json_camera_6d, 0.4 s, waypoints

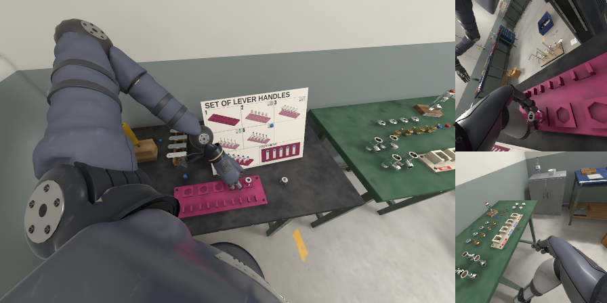R 827 173 284, -25 -5 97, 97 -4 24, 96, tips 15 -12 123, 21 106 124, 4 106 125, -13 107 122, -28 104 102. L 19 117 581, 25 43 87, -59 -65 49, 14, tips 15 -31 124, 24 -58 125, 5 -62 125, -10 -43 56, -22 -42 51. Base. Head 35 52. Camera 1458, 0 -61 -79
{"right": {"position": [0.827, 0.173, 0.284], "rotation": [-0.027, -0.998, -0.058, 0.969, -0.040, 0.244], "gripper": 0.096, "thumb": [0.015, -0.012, 0.123], "index": [0.021, 0.106, 0.124], "middle": [0.004, 0.106, 0.125], "ring": [-0.013, 0.107, 0.122], "little": [-0.028, 0.104, 0.102]}, "left": {"position": [0.019, 0.117, 0.581], "rotation": [-0.771, 0.631, -0.087, -0.585, -0.648, 0.488], "gripper": 0.014, "thumb": [0.015, -0.031, 0.124], "index": [0.024, -0.058, 0.125], "middle": [0.005, -0.062, 0.125], "ring": [-0.010, -0.043, 0.056], "little": [-0.022, -0.042, 0.051]}, "base": [0.000, 0.000, 0.000], "head": [0.611, 0.910]}

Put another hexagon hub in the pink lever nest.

{"right": {"position": [0.827, 0.173, 0.284], "rotation": [-0.027, -0.998, -0.058, 0.969, -0.041, 0.244], "gripper": 0.096, "thumb": [0.015, -0.012, 0.123], "index": [0.021, 0.106, 0.124], "middle": [0.004, 0.106, 0.125], "ring": [-0.013, 0.107, 0.122], "little": [-0.028, 0.104, 0.102]}, "left": {"position": [0.019, 0.121, 0.588], "rotation": [-0.771, 0.630, -0.087, -0.585, -0.648, 0.488], "gripper": 0.000, "thumb": [0.016, -0.046, 0.120], "index": [0.022, -0.051, 0.123], "middle": [0.006, -0.053, 0.121], "ring": [-0.010, -0.043, 0.056], "little": [-0.021, -0.041, 0.051]}, "base": [0.000, 0.000, 0.000], "head": [0.611, 0.910]}
